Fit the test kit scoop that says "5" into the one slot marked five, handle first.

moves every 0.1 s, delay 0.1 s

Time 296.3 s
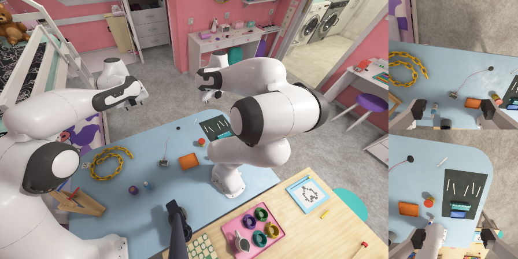C554 R531652421500600500585500553080e551562309 L410652407500600500585500553080e398582289

hold
R498505501501502500500
R494512503502505501500
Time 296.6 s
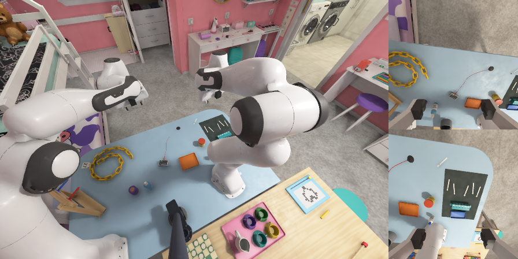C554 R531652421500600501585500553080e551562309 L410652407500600500585500553080e398582289

R489522506503510502500
R484531509504514502493
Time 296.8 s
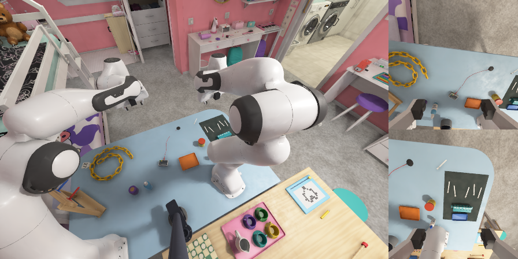C554 R529655422499600502588500548080e550562311 L410652407500600500585500553080e398582289

R481538511505517502500
R480541512507518502489
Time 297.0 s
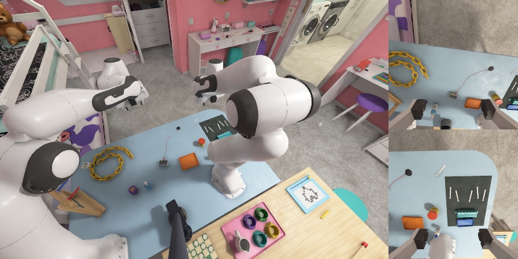C554 R525663425498600505593500537073e549561315 L410652407500600500585500553080e398582289

R479543512508518502500
R479543512508519502489
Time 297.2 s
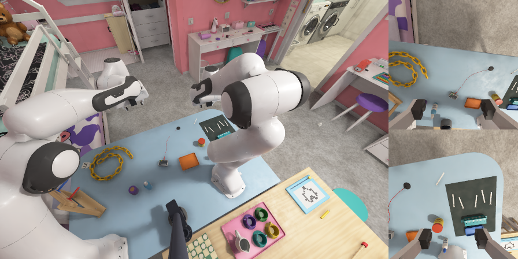C554 R521672427498599511597499523062e546560323 L410652407500600500585500553080e398582289

R481539511507517501500
R484532509506514501500
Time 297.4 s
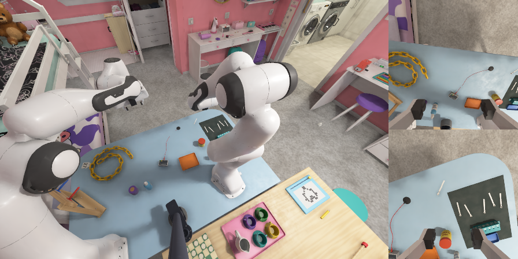C554 R516682430499599516600499508051e543560333 L410652407500600500585500553080e398582289

R486528509506512501500
R486527508505511500488
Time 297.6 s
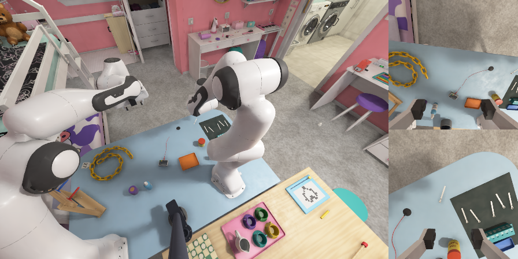C554 R512689433502598521600499495051e542562346 L410652407500600500585500553080e398582289

R486527507504511500500
R488526508505511501500
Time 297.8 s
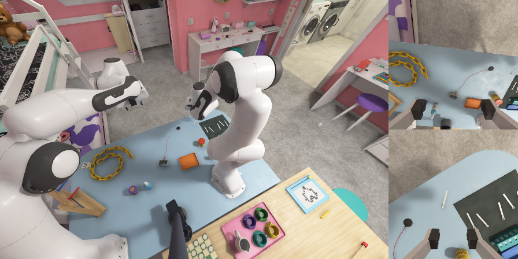C554 R510694434504597523599499488039e542563351 L410652407500600500585500553080e398582289

R488528508505511500489e490515534 L500500500
R488532508504511499500e482518534
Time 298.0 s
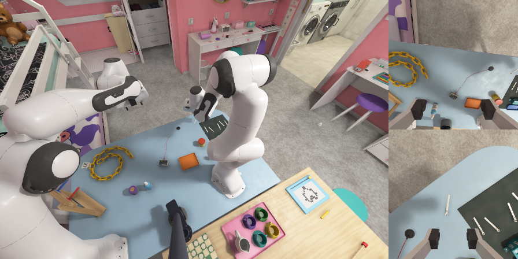C554 R507700435506596526598500479032e542566359 L410652407500600500585500553080e398582289

R489533507504509499500
R494527504503506500500
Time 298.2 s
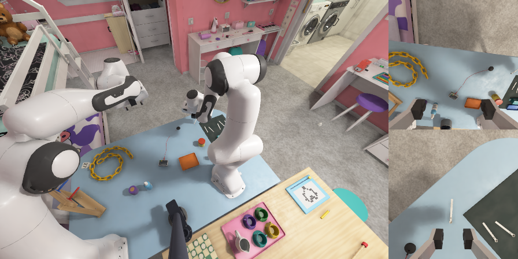C554 R504707437509596528596499471028e538569366 L410652407500600500585500553080e398582289

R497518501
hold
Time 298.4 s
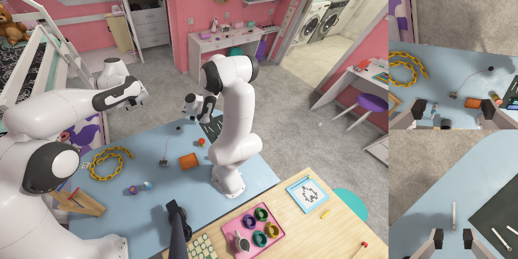C554 R503712438510595530594500467028e534573372 L410652407500600500585500553080e398582289

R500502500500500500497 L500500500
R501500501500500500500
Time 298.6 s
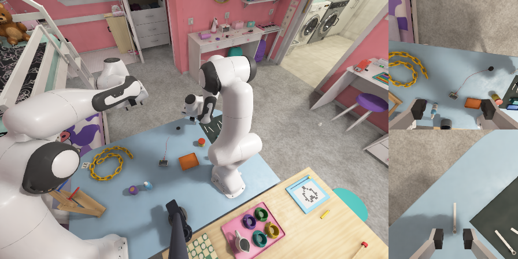C554 R503713438510595530595500467028e533575373 L410652407500600500585500553080e398582289

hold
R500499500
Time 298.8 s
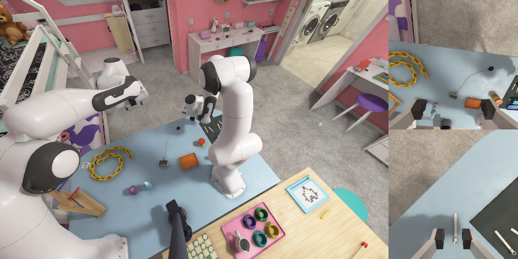C554 R503714438510595530595500467025e533575374 L410652407500600500585500553080e398582289

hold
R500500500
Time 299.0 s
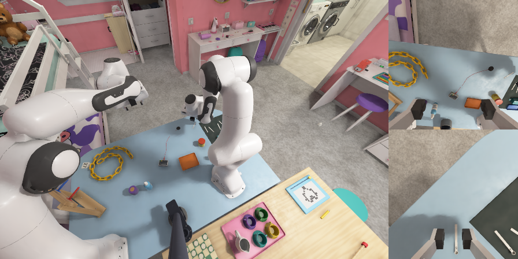C554 R503713438510595530595500467025e533575373 L410652407500600500585500553080e398582289

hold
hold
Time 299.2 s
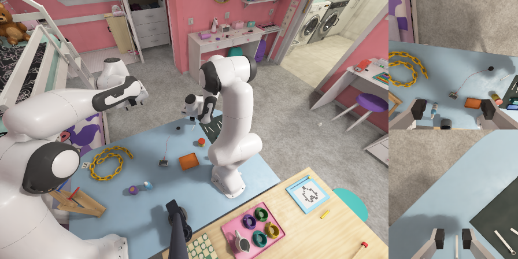C554 R503714438510595529595500467025e533575373 L410652407500600500585500553080e398582289

R498499492
R496499484
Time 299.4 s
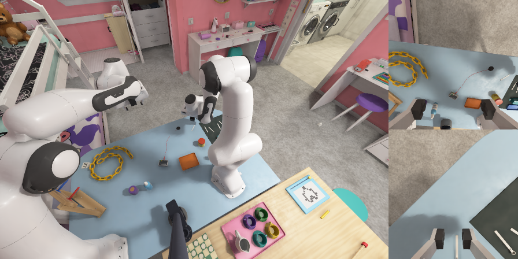C554 R503714437510595529595500467025e533575373 L410652407500600500585500553080e398582289

R494499479
R494499476
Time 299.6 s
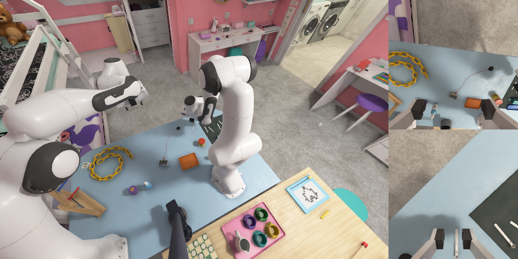C554 R502713432510595530595500467025e532573371 L410652407500600500585500553080e398582289

R493499474
R494499476e494495488
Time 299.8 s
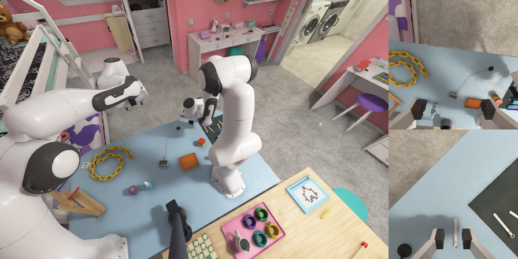C554 R501713427510595530594500467025e532572370 L410652407500600500585500553080e398582289

R495500481499499500500e487496487
R497500488e484498488
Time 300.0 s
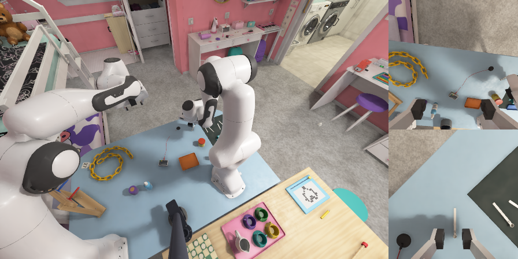C554 R499713422510595530595500468025e531571367 L410652407500600500585500553080e398582289

R498500494e490499492
hold
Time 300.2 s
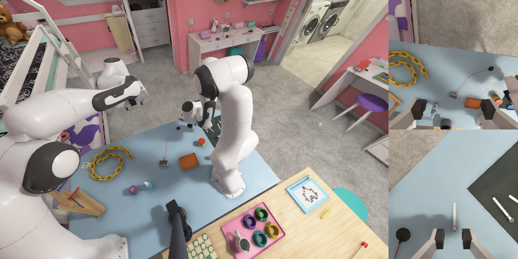C554 R499713420509595529595500468025e527571364 L410652407500600500585500553080e398582289

hold
R500500500
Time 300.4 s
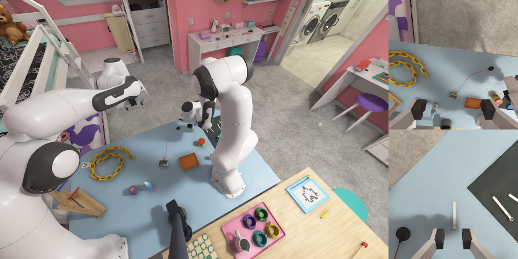C554 R498713420510595529595500468025e527570363 L410652407500600500585500553080e398582289

hold
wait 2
R501509497499500500496e479506498
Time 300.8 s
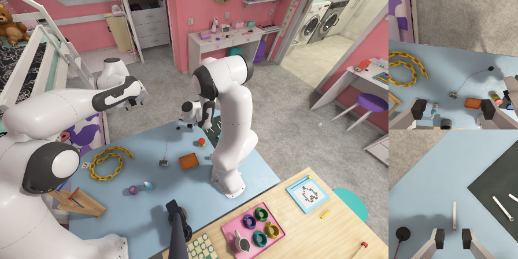C554 R499713420510595529595500468025e527570363 L410652407500600500585500553080e398582289

R501512498500501500500e459512493
R501512501e458514491
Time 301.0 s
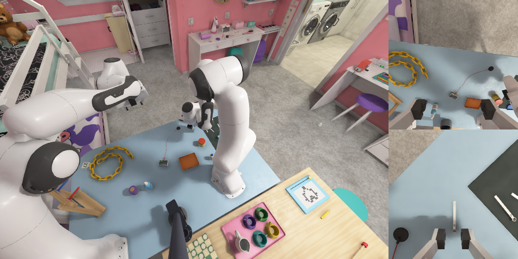C554 R499715419510596528595500468021e523572363 L410652407500600500585500553080e398582289

R501511503501500499497e464515493 L500500500
R501515500
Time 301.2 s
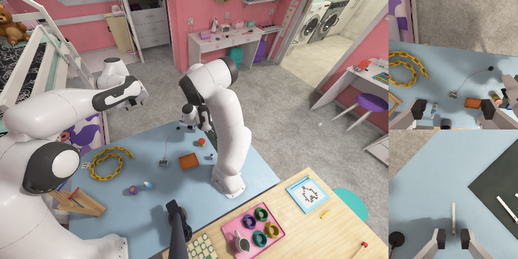C554 R499717420510595529594500467018e514575361 L410652407500600500585500553080e398582289

R500517500 L500500500
R500514501
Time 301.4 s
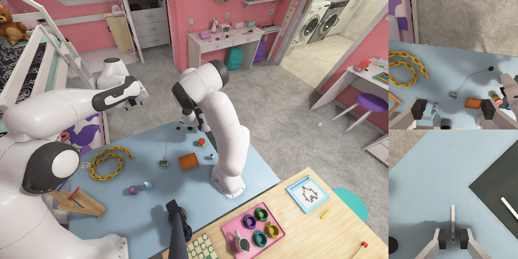C554 R499721420510595529595500467018e507578361 L410652407500600500584500553080e398582289

R500508501501500500500
hold
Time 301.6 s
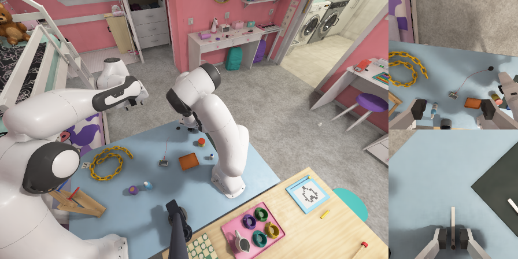C554 R499723420510595529594500467018e501583361 L410652407500600500585500553080e398582289

hold
hold
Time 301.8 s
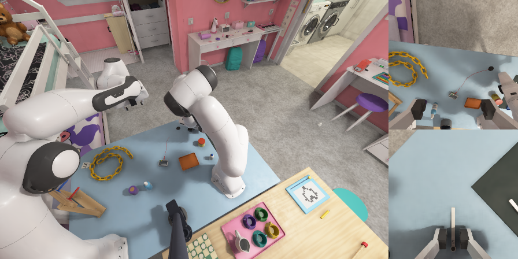C554 R499724420510595530594500467018e498584360 L410652407500600500585500553080e398582289

R500500500500500500482
R500500500
